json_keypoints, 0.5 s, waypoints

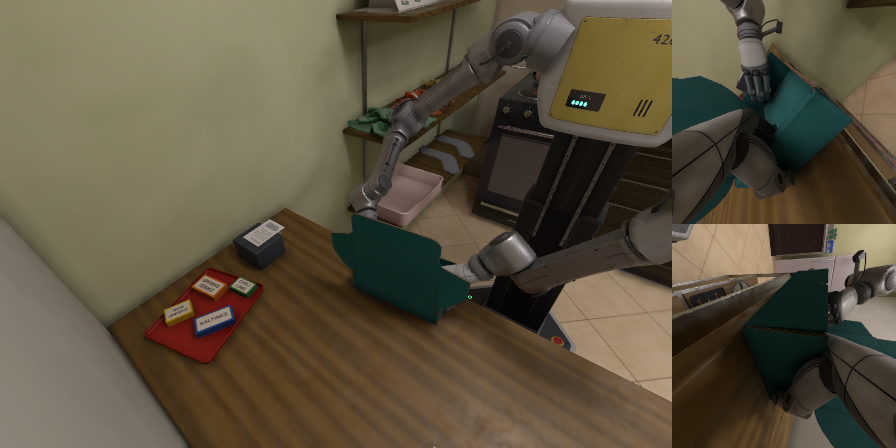R 551 -373 888, 80 0 -60, 0 100 -1, 7, tips 17 38 133, 25 62 134, 6 62 134, -11 63 131. L 522 -142 884, 34 6 -94, -16 99 0, 19, tips 16 -35 132, 24 -70 134, 7 -70 133, -11 -72 132. Base. Camera 1059 24 1599, -56 -54 -63, -65 75 -7
{"right": {"points": [455.0, -373.2, 959.7, 551.2, -387.0, 887.9, 551.1, -359.6, 887.7], "thumb": [16.6, 38.3, 133.3], "index": [24.5, 61.9, 134.0], "middle": [6.0, 61.7, 134.3], "ring": [-10.9, 62.7, 131.3]}, "left": {"points": [480.7, -148.5, 996.2, 518.4, -122.6, 883.6, 524.6, -160.8, 883.5], "thumb": [16.2, -35.3, 132.2], "index": [23.9, -70.2, 133.8], "middle": [6.6, -70.1, 133.3], "ring": [-11.0, -71.9, 131.5]}, "base": [0.0, 0.0, 0.000]}

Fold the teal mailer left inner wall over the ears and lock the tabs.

{"right": {"points": [452.3, -372.3, 953.3, 550.8, -382.0, 884.7, 550.7, -362.0, 884.7], "thumb": [14.6, 43.4, 131.7], "index": [24.5, 62.0, 134.4], "middle": [5.9, 58.9, 133.1], "ring": [-10.8, 61.2, 130.5]}, "left": {"points": [479.0, -143.9, 996.8, 518.0, -127.3, 884.1, 521.2, -147.0, 884.0], "thumb": [17.2, -65.8, 119.9], "index": [22.8, -51.6, 128.6], "middle": [6.2, -58.2, 130.5], "ring": [-10.9, -63.7, 131.5]}, "base": [-0.1, 0.0, 0.000]}
